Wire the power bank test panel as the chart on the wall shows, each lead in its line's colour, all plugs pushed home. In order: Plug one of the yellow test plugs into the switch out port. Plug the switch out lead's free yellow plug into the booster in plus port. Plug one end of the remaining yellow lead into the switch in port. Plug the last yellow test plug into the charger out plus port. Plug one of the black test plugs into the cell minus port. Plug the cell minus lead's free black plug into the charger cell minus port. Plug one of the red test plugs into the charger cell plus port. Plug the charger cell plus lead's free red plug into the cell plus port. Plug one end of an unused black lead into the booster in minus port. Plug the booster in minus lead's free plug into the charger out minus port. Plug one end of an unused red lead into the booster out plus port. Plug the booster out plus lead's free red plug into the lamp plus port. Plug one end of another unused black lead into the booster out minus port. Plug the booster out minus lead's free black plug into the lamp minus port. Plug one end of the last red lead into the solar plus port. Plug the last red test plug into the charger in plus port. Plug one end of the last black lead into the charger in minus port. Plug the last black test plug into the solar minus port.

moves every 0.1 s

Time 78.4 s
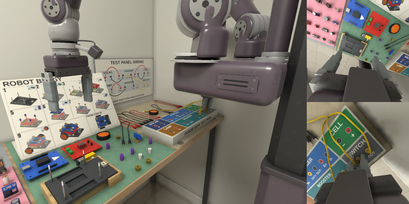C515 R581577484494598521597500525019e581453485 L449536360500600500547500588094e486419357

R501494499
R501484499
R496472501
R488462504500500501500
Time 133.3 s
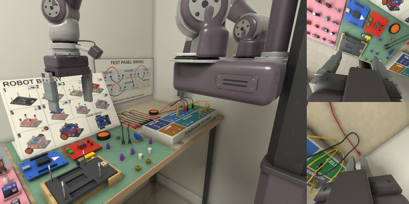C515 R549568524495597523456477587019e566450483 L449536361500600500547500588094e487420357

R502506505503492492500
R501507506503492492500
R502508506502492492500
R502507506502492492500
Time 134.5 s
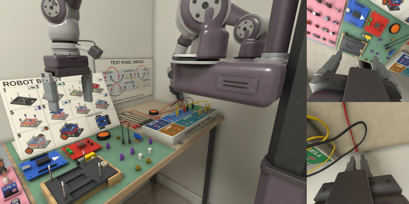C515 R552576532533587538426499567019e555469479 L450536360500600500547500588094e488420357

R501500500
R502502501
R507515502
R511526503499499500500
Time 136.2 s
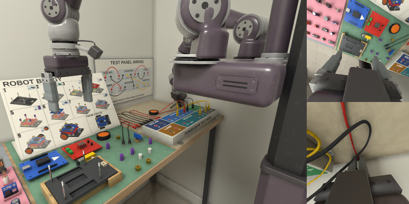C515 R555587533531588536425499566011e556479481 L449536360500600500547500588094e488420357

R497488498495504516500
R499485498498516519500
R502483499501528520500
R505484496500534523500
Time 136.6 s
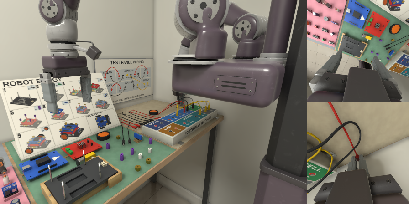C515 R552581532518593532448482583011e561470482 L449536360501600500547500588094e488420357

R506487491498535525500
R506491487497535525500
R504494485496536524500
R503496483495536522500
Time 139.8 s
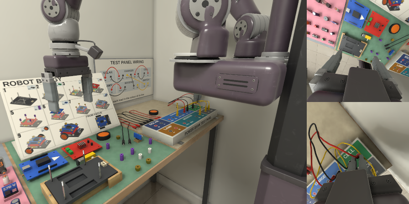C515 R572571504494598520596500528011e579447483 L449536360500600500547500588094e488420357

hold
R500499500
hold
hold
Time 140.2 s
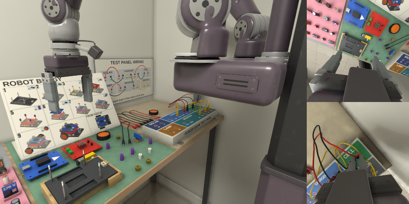C515 R572571504494598520596500528011e579447483 L449536361500600500547500588094e488420357

hold
R501500498504500501500
R501501498509500503500
R502501497511500504500
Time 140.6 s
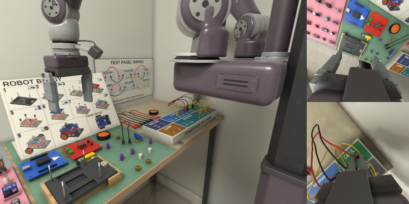C515 R572572504492596528596500528011e579447482 L449536360500600500547500588094e488420357

R502501497511500503500
R501502497511500503500
R501502497510500503500
R501501498506500502500
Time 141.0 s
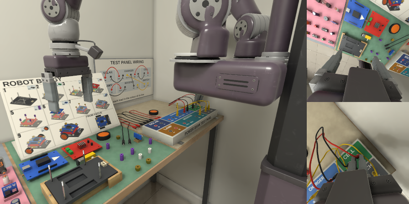C515 R572573503488590541596500528011e579451482 L449536360500600500547500588094e488420357

hold
R501501500
R501502500
R501505499
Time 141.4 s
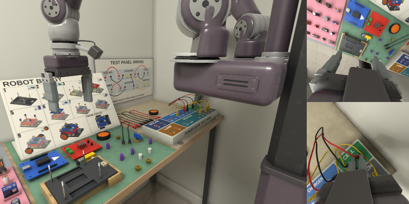C515 R572573503488590542596500528011e579453482 L449536360500600500547500588094e488420357

R501507499
R500505499
Re499504506 Le497498500
hold
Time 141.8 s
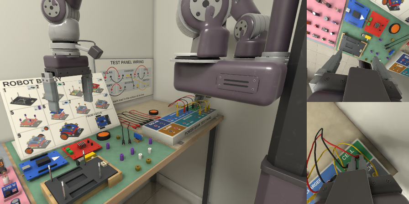C515 R572575503488590542596500528011e578455483 L450536360500600500547500588094e487420357

hold
R501500499500500500505
hold
hold
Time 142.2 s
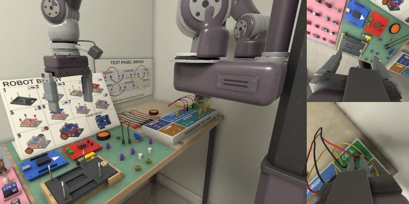C515 R572575503488590542596500528016e578455483 L449536360500600500547500588094e487420357

hold
R500499500499500500500
R500500501494500499500
R500500503489500497500
R500499504487500496500
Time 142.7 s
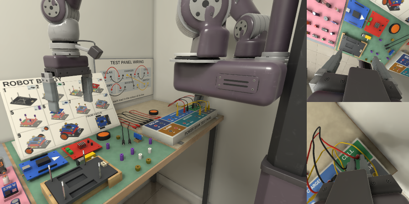C515 R572576504490593534596500528016e578453484 L449536360500600500547500588094e487420357

R499499504487499496500
R499499503487500496500
R499499503487500496500
R500499502492500498500
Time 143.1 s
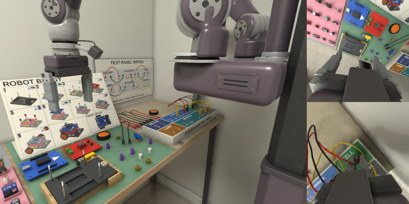C515 R572575505495599516596500529016e578451485 L449536360500600500547500588094e487420357

R501499501497500499500
hold
R500499499500500500484
hold
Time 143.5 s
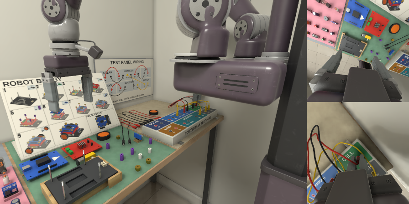C515 R572575506496599513596500529011e578451485 L449536360500600500547500588094e487420357

hold
hold
hold
hold
R501499499502500501500
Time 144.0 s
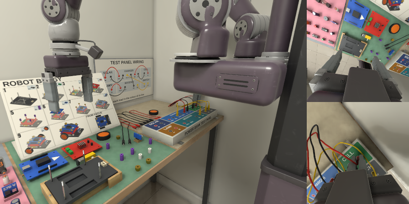C515 R572575506496599513596500529011e578451485 L449536361500600500547500588094e487420357

R501499499503500501500
hold
R501500499
R501503499
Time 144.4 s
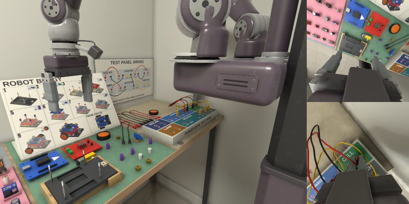C515 R572575505496599516596500529011e578451485 L449536360500600500547500588094e487420357

R501506499
R501510499
R501514499
R501513499
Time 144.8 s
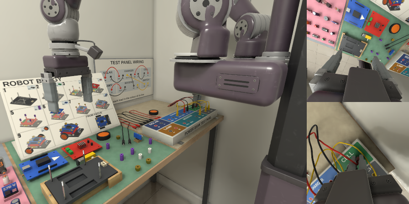C515 R572577505495599517596500529011e578453486 L449536360500600500547500588094e487420357

R501509499
R501507500
R501504500
R501503500
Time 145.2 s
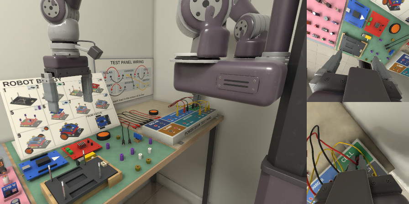C515 R572577505495599516596500529011e578453486 L449536360500600500547500588094e487420357

hold
R500503500500500500500
hold
hold
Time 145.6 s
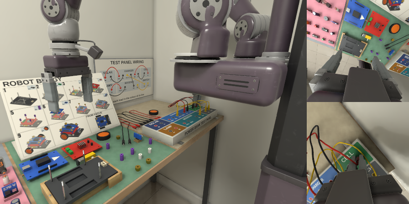C515 R572577505496599516596500529011e577453486 L449536360500600500547500588094e487420357

R500500500
R500498500
hold
hold
hold
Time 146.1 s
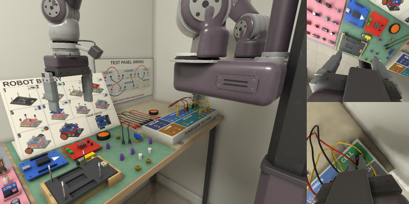C515 R572577505496599516596500529011e578452486 L449536361500600500547500588094e487420357

R500498500500500501510
R500498500500500501508
R501498499500500500500
hold
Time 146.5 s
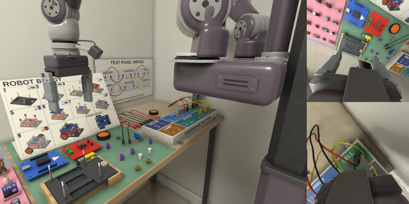C515 R572577506495599516596500529019e578452486 L449536360500600500547500588094e487420357

R501494499
R500484499
R496472499
R490461498
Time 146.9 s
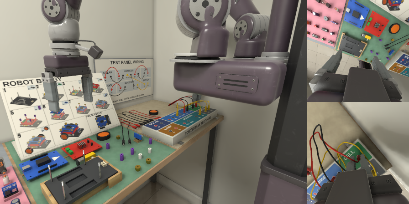C515 R571570505495599516596500529019e578446483 L449536361500600500547500588094e487420357

R478466493499498501500
R464481485498495501500
R455494480497493501500
R452499477497491500500
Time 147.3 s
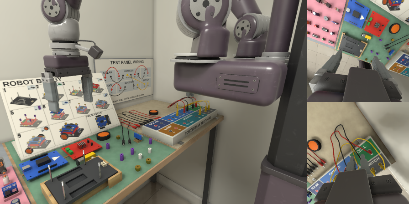C515 R558561500493599514594502534019e570438476 L449536360500600500547500588094e487420357

R451500476497490499500
R450500476497489499500
R451500476497489499500
R452501475497489499500
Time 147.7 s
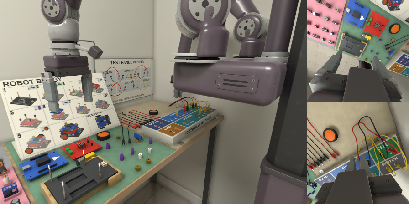C515 R538561491494599509588501548019e556439469 L449536360500600500547500588094e487420357

R452502475497489499500
R452502476497489498500
R453505477497489498500
R455511478497489498500
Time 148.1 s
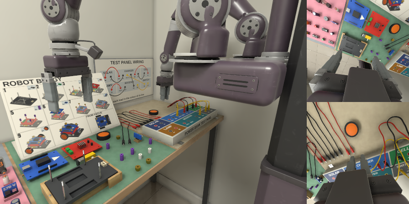C515 R517562481496600504579500561019e544443461 L449536360500600500547500588094e487420357

R458521479498489499500
R463530481498489499500
R469531485498490498500
R476527488499492499500
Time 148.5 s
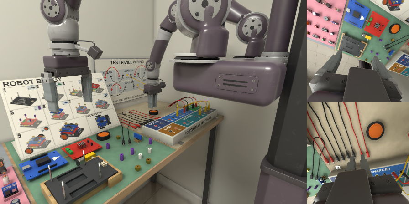C515 R501573474500600501569500572019e533457456 L449536360500600500547500588094e487420357

R484519491499495500500
hold
R500502499
hold
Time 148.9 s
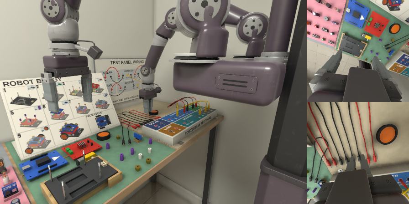C515 R497578472500600500566500575019e530463455 L449536360500600500547500588094e487420357

hold
hold
hold
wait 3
R506514497
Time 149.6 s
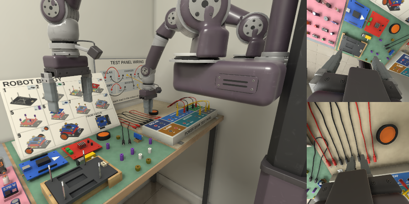C515 R497578472500600500566500575019e530463455 L449536360500600500547500588094e487420357

R510526494
R509526495
R504517499
R502509500
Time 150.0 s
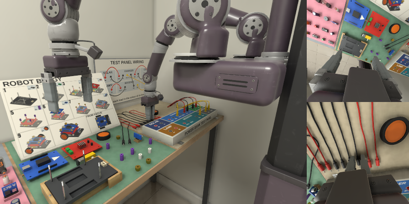C515 R499588470500600500566500575019e529470455 L449536360500600500547500588094e487420357

R501504500
hold
hold
R501499500500501500497
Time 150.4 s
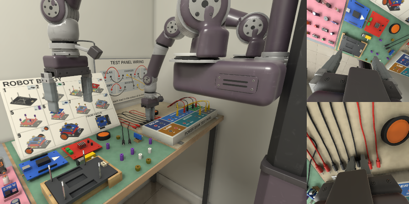C515 R499589470500600500566500575019e529471455 L449536360500600500547500588094e487420357

R501499500500501500496
hold
R501499500500500500497
hold
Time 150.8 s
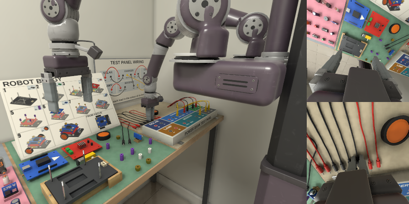C515 R499589470500600500566500575012e529471455 L449536360500600500547500588094e487420357

R501499500500500500497
hold
hold
R502497500501499501500
R502484501501499502500
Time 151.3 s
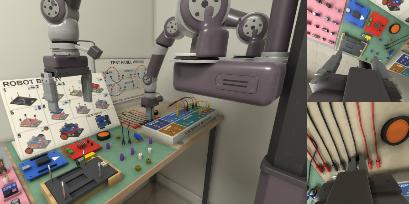C515 R499589470500600500566500575011e529471455 L449536360500600500547500588094e487420357

R504472503502499503500
R512474512503498505500
R521484517504497507500
R527495509505497507500
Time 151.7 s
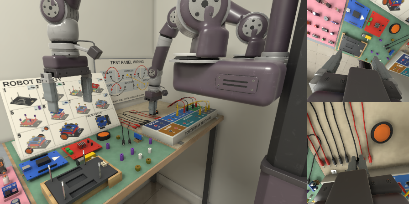C515 R504580474492600504564501577011e534460457 L449536360500600500547500588094e487420357

R528502496505497507500
R522505490504497506500
R513505491503497505500
R508501493
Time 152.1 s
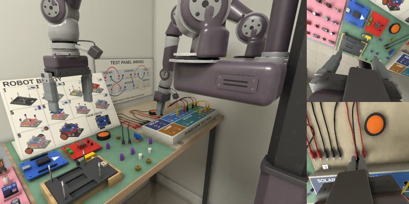C515 R512581472483598510560502580011e537458457 L449536360500600500547500588094e487420357

R508496494501500501500
R507492496
R508492495
R510491493
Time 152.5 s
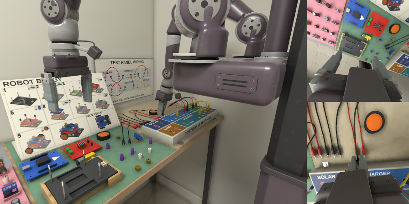C515 R514579471481598512560502580011e538455456 L449536361500600500547500588094e487420357

R512492492
R512493492499500498509
R510494494499500499500
R506495496
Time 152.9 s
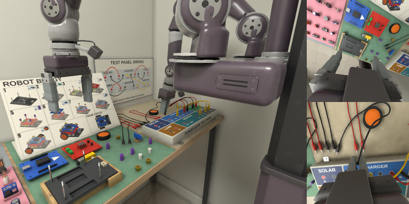C515 R518576468482598511560502580012e539452455 L449536360500600500547500588094e487420357

R503495498
R501487500
R501477500
R509467496499502500500
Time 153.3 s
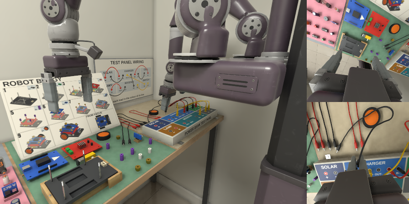C515 R518571468482598511560502580012e541447454 L449536360500600500547500588094e487420357

R519462491499504500500
R533471491500505500500
R545485494500505500500
R551496497500505499500
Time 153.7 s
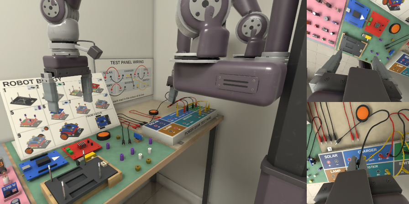C515 R531559464482598512565503576012e549435452 L449536360500600500547500588094e487420357

R553499498501506498500
R554500498502506498500
R552502498502505498500
R543514498501505499500
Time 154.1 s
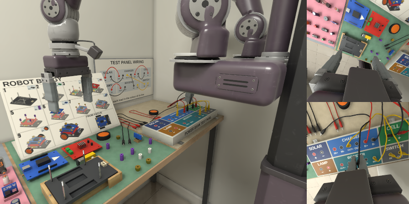C515 R552559463485598514571501571012e559434458 L449536360500600500547500588094e487420357

R533526498501506499500
R519528499501506499500
R508522499500505500500
R502512499
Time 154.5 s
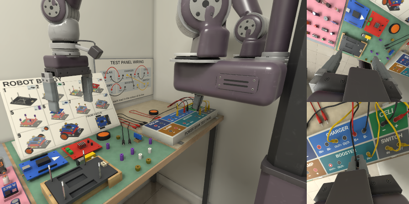C515 R561570463487598516576500565012e560446465 L449536361500600500547500588094e487420357

hold
hold
hold
hold
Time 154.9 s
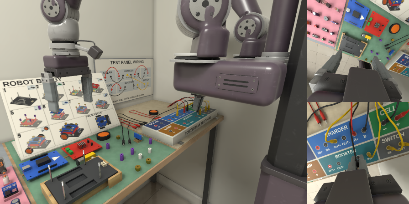C515 R561571463487598516576500564012e559447466 L449536360500600500547500588094e487420357

hold
R500503501501500501490
R499506502
R499506501
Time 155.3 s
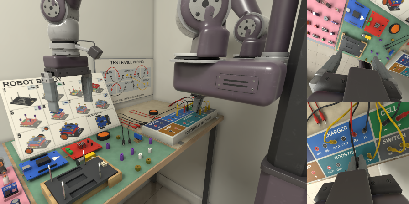C515 R561572463486598517576500564011e559449466 L449536360500600500547500588094e487420357

R500504501
R501503500
R501505500
R501507500
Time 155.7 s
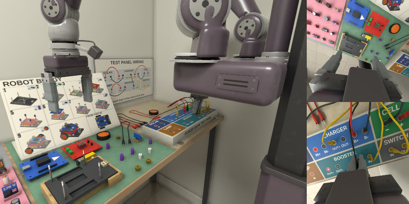C515 R560575464486598517576500564011e559451467 L449536360500600500547500588094e487420357

R502510499
R502512499
R502513499
R502510499
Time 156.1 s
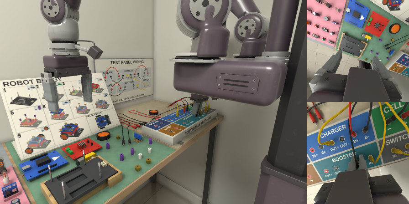C515 R560577464486597517576500564011e558455467 L449536360500600500547500588094e487420357

hold
R502505500
R502503500
R502502500
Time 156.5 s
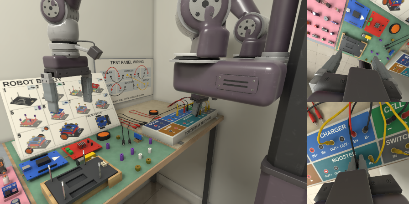C515 R560577464486598517576500564011e558455467 L449536360500600500547500588094e487420357

hold
hold
R501500500
R501499501
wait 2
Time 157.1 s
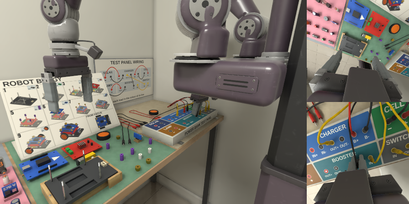C515 R560577464486598516576500564011e558455468 L449536360500600500547500588094e487420357

R501498501501500500510
R501498501501500500508
hold
hold
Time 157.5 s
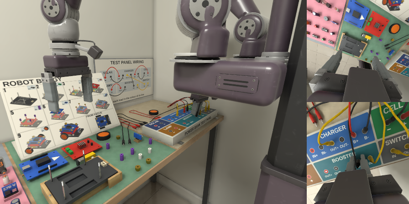C515 R560577464486598517576500564019e558454467 L449536360500600500547500588094e487420357

R501494499
R501484499
R497472500
R489462502499500501500
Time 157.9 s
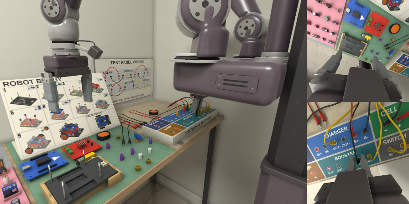C515 R560571464486597517576500564019e559447465 L449536360500600500547500588094e487420357

R475466503497504501500
R460481501494512501500
R450494499492518501500
R447500499492520500500
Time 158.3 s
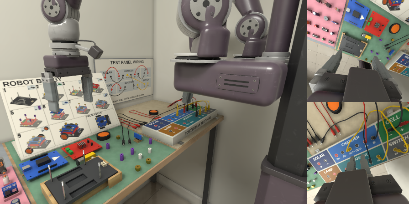C515 R545561464487598512585505552019e554436456 L449536360500600500547500588094e487420357

R447501499492521499500
R447501499493521499500
R448503499494521499500e478512490
R449507498495521498500e478519490 Le499500500
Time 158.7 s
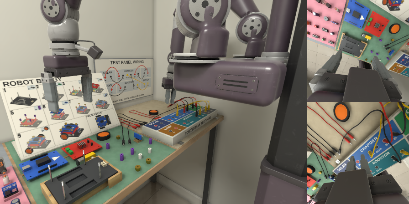C515 R523563464492600505597507523019e544439452 L449536360500600500547500588094e487420357

R452516498496521497500
R459528498496521497500
R468534499497520497500
R477530500498517498500
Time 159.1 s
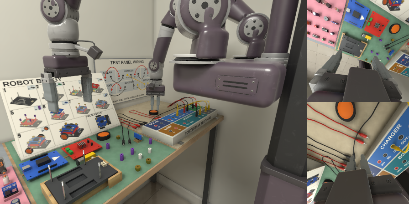C515 R504573463499600501600501493019e533453450 L449536360500600500547500588094e487420357

R486521500498511499500
R495510500499505500500
hold
hold
